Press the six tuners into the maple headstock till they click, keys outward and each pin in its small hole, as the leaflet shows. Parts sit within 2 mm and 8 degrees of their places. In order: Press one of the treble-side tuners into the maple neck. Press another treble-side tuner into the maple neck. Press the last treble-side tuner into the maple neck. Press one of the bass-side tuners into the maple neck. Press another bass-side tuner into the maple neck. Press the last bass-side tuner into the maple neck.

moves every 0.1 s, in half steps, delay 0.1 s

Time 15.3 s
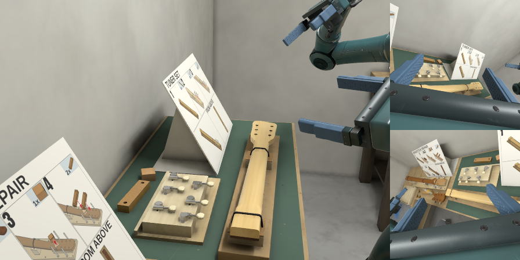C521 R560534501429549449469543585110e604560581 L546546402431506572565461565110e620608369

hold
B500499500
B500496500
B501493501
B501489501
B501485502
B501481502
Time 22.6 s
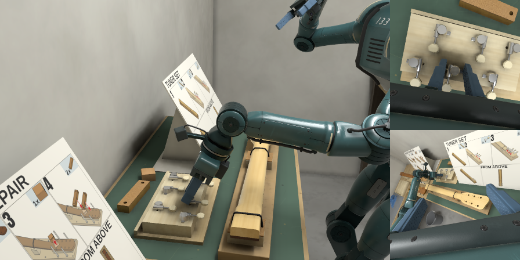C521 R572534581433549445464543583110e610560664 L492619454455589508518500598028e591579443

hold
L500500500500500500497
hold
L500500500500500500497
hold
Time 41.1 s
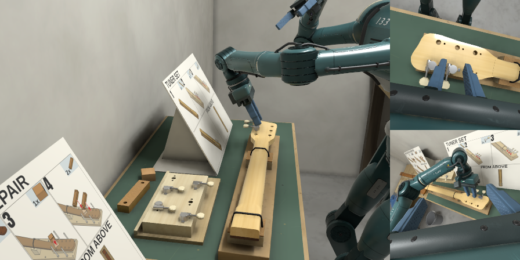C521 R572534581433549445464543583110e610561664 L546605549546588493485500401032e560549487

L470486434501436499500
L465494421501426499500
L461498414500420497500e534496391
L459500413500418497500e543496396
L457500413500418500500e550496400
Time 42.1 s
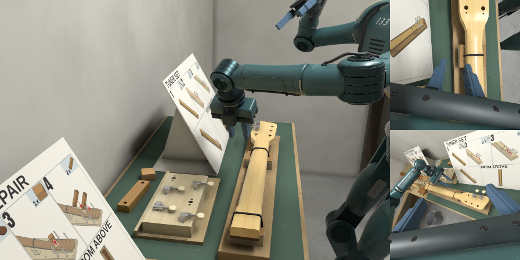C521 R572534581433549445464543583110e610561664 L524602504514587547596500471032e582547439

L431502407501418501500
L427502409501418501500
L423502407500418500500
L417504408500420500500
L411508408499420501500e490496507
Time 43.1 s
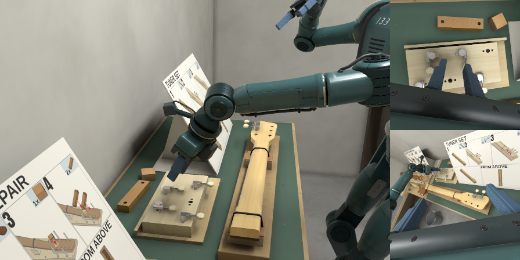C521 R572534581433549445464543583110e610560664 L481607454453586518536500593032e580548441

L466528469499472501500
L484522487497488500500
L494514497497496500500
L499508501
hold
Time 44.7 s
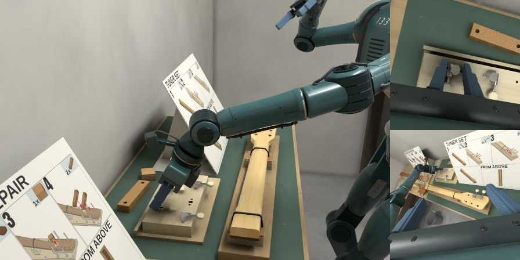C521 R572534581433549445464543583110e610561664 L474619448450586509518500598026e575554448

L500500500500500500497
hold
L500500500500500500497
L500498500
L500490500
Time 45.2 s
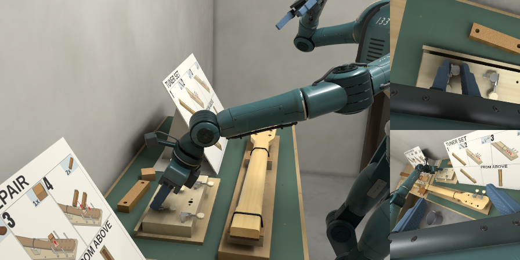C521 R572534581433549445464543583110e610561664 L474619449450586509518500598022e575554448

L500476500500500500497
L500454500
L504438504500504500500
L520434520500518500500
L537438534500534500500
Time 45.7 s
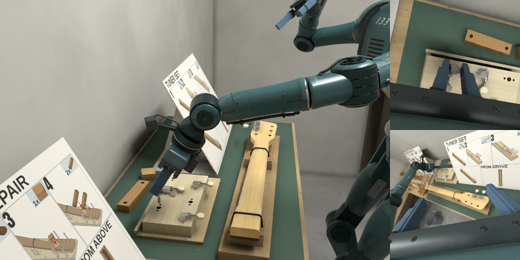C521 R572534581433549445464543583110e610561664 L476607450450586512524500597022e578548443

L557450556500554500500
L574464576501570499500
L583476587501580499500
L584486591501584499500
L583492592501586499500e506496494
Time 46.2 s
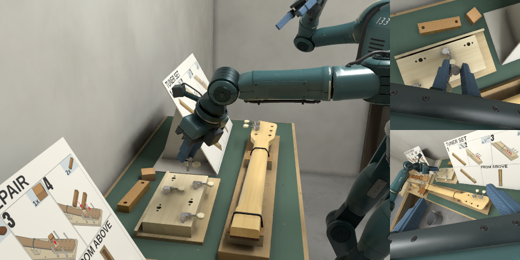C521 R572534581433549445464543583110e610561664 L495597470467586539577501564022e587546434

L580496592501586499500
L577498593501586499500
L575500590501588499500
L570500588500586500500
L567502588500586500500
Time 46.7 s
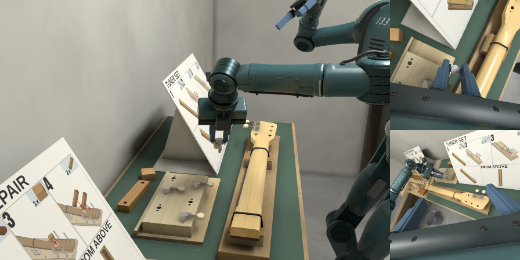C521 R572534581433549445464543583110e610561664 L515597494504587550599501489022e582546438

L565500586500586500500
L562500583500586497500
L557500581499584499500e453498566
L553500580500584500500e454496573
L552498581500584500500e456494580
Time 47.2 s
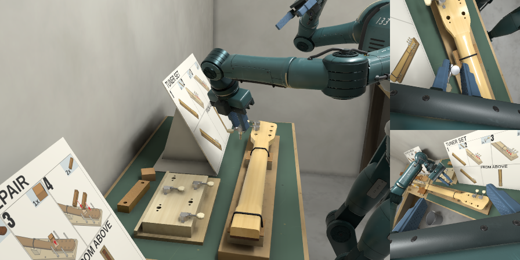C521 R572534581433549445464543583110e610560664 L532597517539587531561501421022e570547455

L548500580500584500500
L545500577500582500500
L540500573501578499500
L533508560500564500500
L523514545501548501500
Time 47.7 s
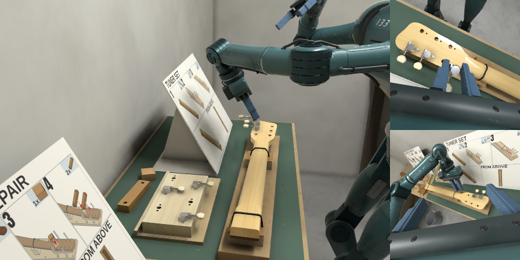C521 R572534581433549445464543583110e610561664 L543598538549587496492500400022e561547479

L514516525501528501500
L506514511500512500500
hold
hold
hold
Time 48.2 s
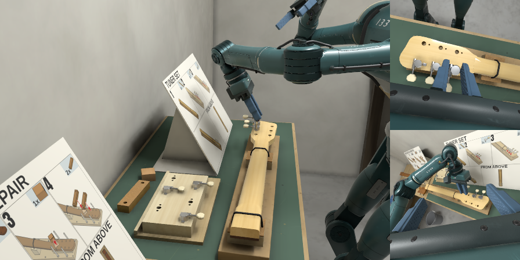C521 R572534581433549445464543583110e610561664 L545600541548587490479501402022e560548484

L501512499500500500490
L503522497501500499490
L501526499501500499490
L499526499
L500526500
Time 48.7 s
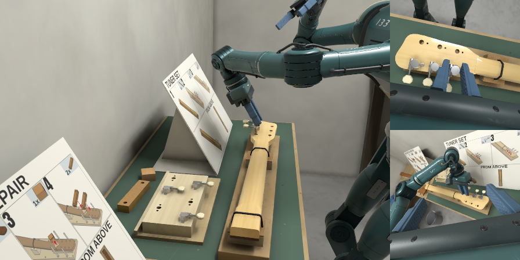C521 R572534581433549445464543583110e610561664 L545606541549587490479501402021e560550484

L500526500
L500524500
L500520500
L501518501
L503518500
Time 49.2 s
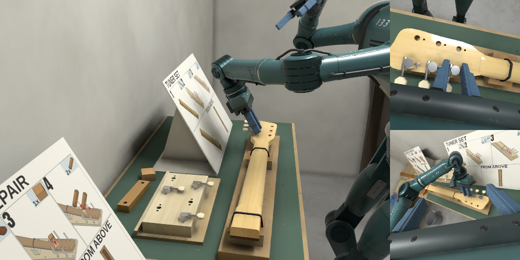C521 R572534581433549445464543583110e610561664 L545611541549587490479501402021e560553485

L506522500
L506528500
L507526499500500500500
hold
L506516500
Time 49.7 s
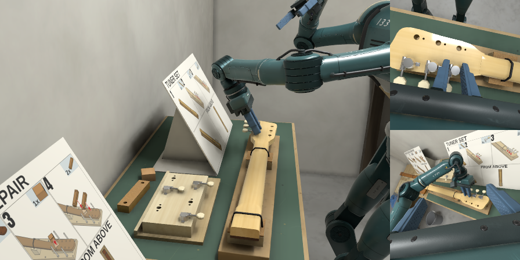C521 R572534581433549445464543583110e610561664 L545611541548587490478501402022e560553485

L503508500
L501502501
L501498501
L501496501
hold
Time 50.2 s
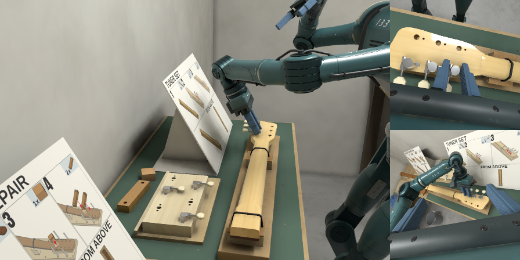C521 R572534581433549445464543583110e610561664 L545611541548587490478501402022e560553484

hold
L501496501501500499510
hold
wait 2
L499500499
L499492499
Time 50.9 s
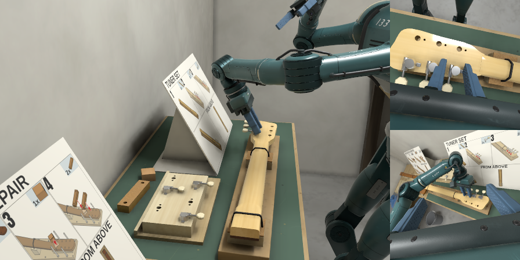C521 R572534581433549445464543583110e610561664 L545611541548587491478501402032e560553484

L499482499500498500500
L499472496500492500500
L494466489499484499500
L487470476499466499500
L480480466500446500500
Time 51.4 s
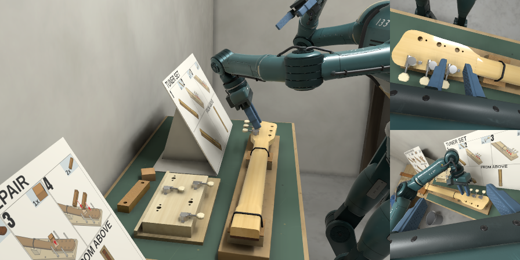C521 R572534581433549445464543583110e610561664 L544604539549587495488501401032e561550479

L474490458500432500500
L470498451500424497500
L467500448500420497500e532498416
L465500447500418497500e539494415
L465500447501418499500
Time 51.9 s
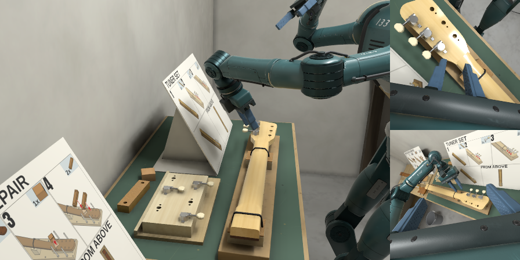C521 R572534581433549445464543583110e610561664 L536602526543586527553501415032e568550458

L463500447501418499500
L460500447501420499500
L457502444500420500500
L456500442500418500500
L454500441501418499500
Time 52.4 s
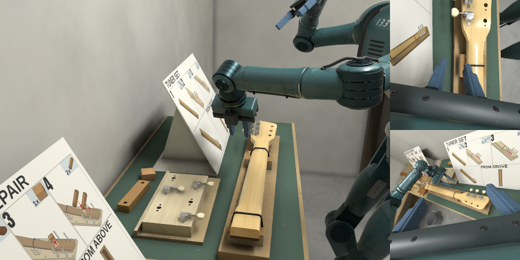C521 R572534581433549445464543583110e610561664 L525602511512586551597501477032e582549439

L453500440501418499500
L451502438500420500500e541484464
L448504438501420501500
L446504436501418501500
L447510434501418501500
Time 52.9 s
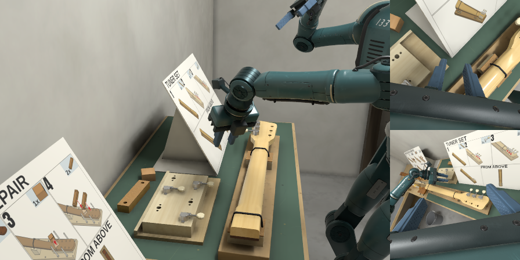C521 R572534581433549445464543583110e610561664 L512603494473584546586500551032e592547430

L447516434501418501500
L448522436501420501500
L451526438500426500500
L461530451499442501500
L474532466499460501500
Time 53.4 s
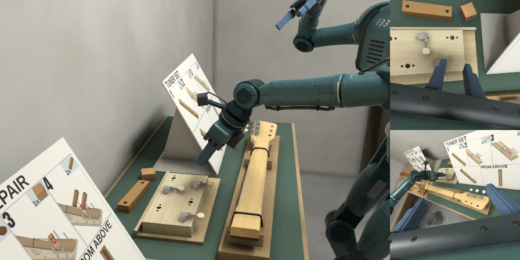C521 R572534581433549445464543583110e610561664 L498608477448584518531500595032e591548431

L487528482500478500500
L496520493
L500510500500498500500
hold
hold
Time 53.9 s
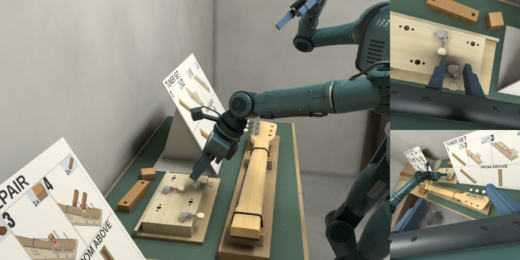C521 R572534581433549445464543583110e610561664 L496613473446583510518500598032e589549432

L500500500
L500502500
L499508499
L499514499499500499500
L499518499
L500520500
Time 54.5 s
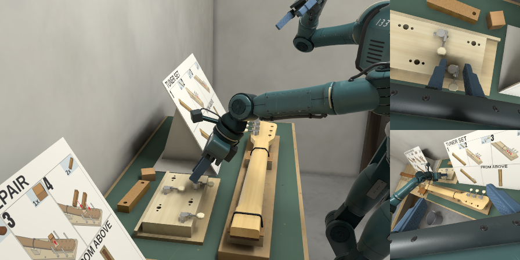C521 R572534581433549445464543583110e610561664 L496615473446584510518500598032e589550433

L500518500e497500503
L500514500500500500497e499496501
L499508501
L500504500500500500497
L500502500
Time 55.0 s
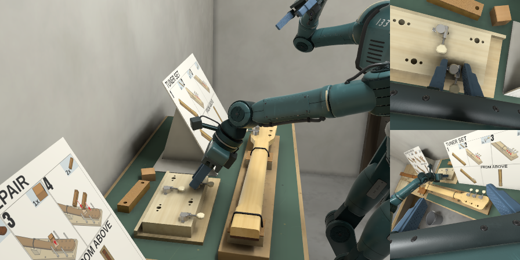C521 R572534581433549445464543583110e610561664 L495619473446584510518500598026e588550434

L500500500500500500497
hold
L500500500500500500497
hold
L500500500500500500497
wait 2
L500490500
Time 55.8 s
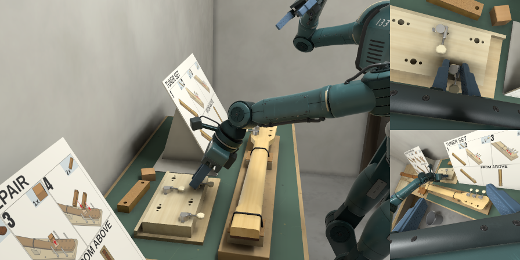C521 R572534581433549445464543583110e610561664 L495619473446584510518500598022e588550434

L500476500
L500454500
L503438506
L514432520
L527438538
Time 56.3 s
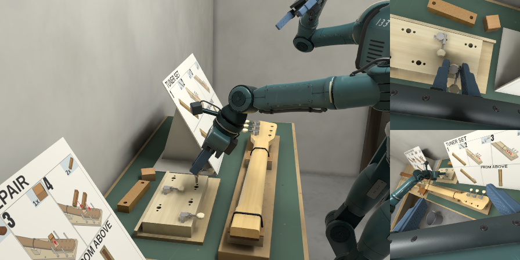C521 R572534581433549445464543583110e610561664 L497606475446584510518500598022e590547432

L542450560500502500500
L557466579
L567480591
L570488597e480492514
L572494598499502499500e471492524
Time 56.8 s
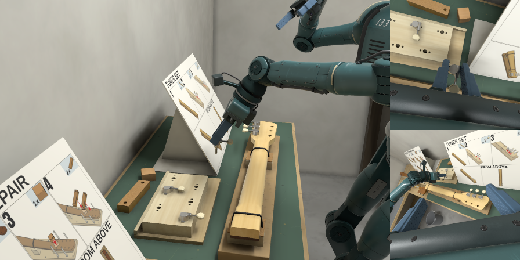C521 R572534581433549445464543583110e610561664 L512598497446584510518500598022e589544433

L572496598e464496532
L573500600e457504541
L572500598501502499500e452504549
L572502598e448504559
L572502598e443500573
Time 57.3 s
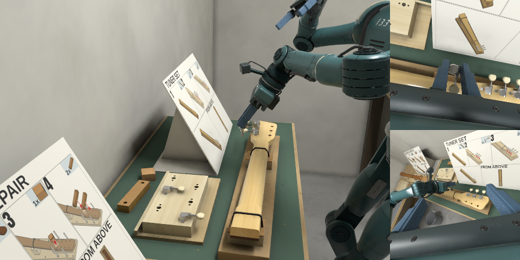C521 R572534581433549445464543583110e610561664 L532597524447584511520500598022e576545445

L572500598
L570500597499502499500
L570500597
L566502593
L555508576501502499500e474506595
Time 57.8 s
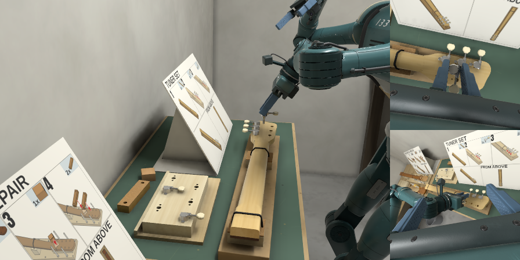C521 R572534581433549445464543583110e610561664 L551598550447584511521501598022e562547472

L540514556
L523514531
L511514514
hold
hold
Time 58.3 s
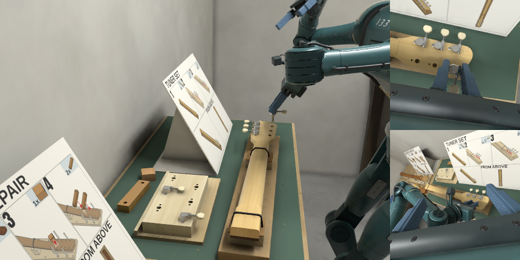C521 R572534581433549445464543583110e610561664 L557601559448585511522500598022e560549482

hold
hold
L499506499501500501490
L499514499503500503490
L499522499501500501490
L500526500
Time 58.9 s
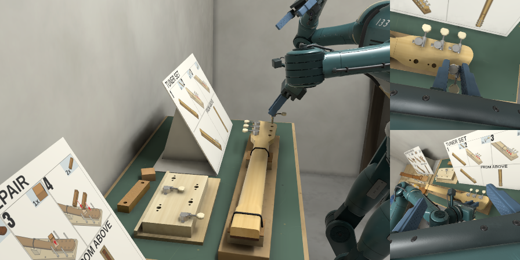C521 R572534581433549445464543583110e610561664 L557604558447584513522499598022e561550481

L500526500
L500524500
L500524500
L500522500
L499520501
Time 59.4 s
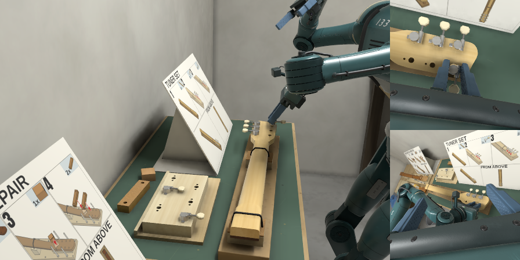C521 R572534581433549445464543583110e610561664 L557610558447584512522499598022e561554482

L496518501
L496520501
L493524501
L493526501
L493522501
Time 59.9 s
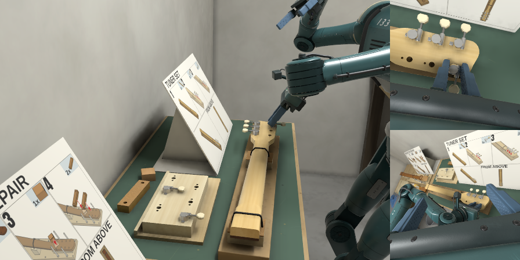C521 R572534580432549445463543583110e610561664 L557611559446583512521500598022e561555482

L496514501
L497504500
L500498500
L500494500500500500500
Le499492501
hold
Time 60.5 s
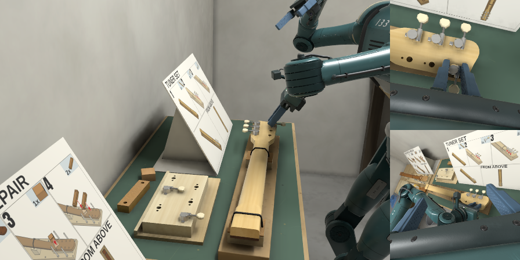C521 R572534581433549445464543583110e610561664 L557611559447584512522500598022e561555482

hold
L500494500500500500510
hold
hold
hold
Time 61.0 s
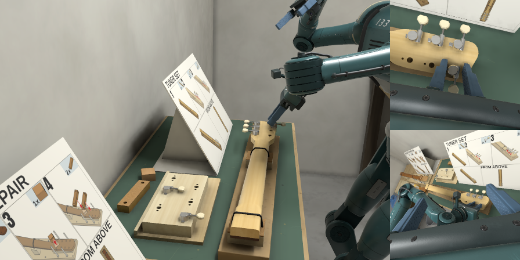C521 R572534581433549445464543583110e610561664 L557610559447584512521499598032e561554482

L500500500
L500492500
L499484499
L496472493
L491464483
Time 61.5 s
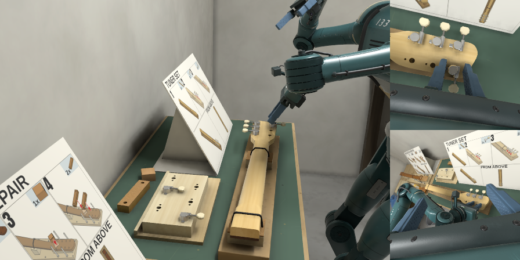C521 R572534581433549445464543583110e610561664 L556607558447584512522500598032e561552481

L478470462
L465478438501498501500e518478428
L454490418e530482406
L448498407e543486391
L445500402e553486395
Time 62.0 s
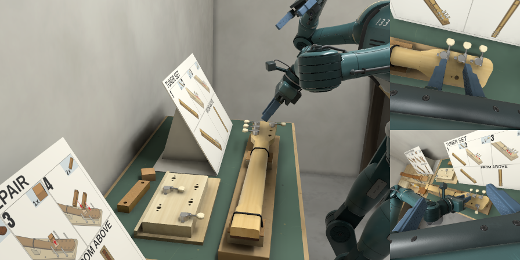C521 R572534581433549445464543583110e610561664 L546602540446584512521499598032e567547460

L445500402499500501500
L444500403
L444500403500498500500
L444500400
L444502400500498503500e564492440
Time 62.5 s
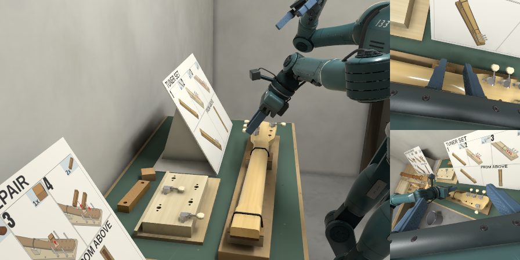C521 R572534581433549445464543583110e609561664 L531602513446583512520499598032e584546436

L442502402e557492453
L442500402e551494463
L442500402e544496470
L444500400
L445500402
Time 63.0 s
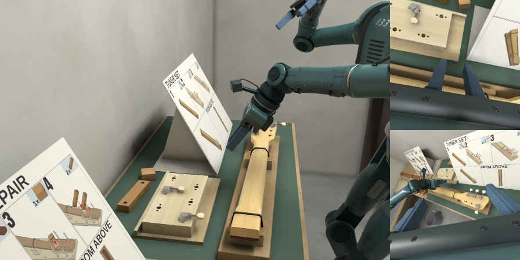C521 R572534581433549445464543583110e610561664 L516602486445583511520500598032e598544426

L444500403499498501500
L442504402
L444508400
L445512402
L444516403500498503500
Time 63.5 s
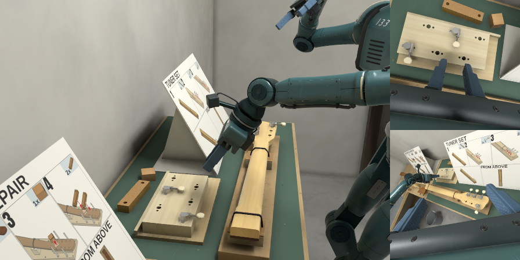C521 R572534581433549445464543583110e610561664 L501603458445583510519500598032e600545425

L447522409
L451526416e469506517
L463528435
L474528455
L488526477
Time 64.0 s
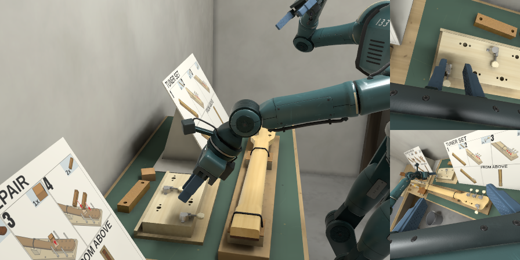C521 R572534581433549445464543583110e610561664 L489610438444582510518500598032e593547429

L496518493
L499510499
hold
hold
hold
L500506500
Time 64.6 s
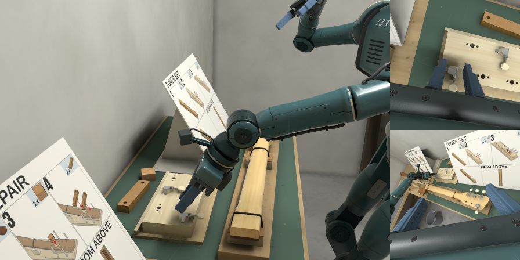C521 R572534581433549445464543583110e610561664 L489613437443582510518500598032e592548430

L501514501
L501522501
L500524500
L500518500
L500512500500500500497
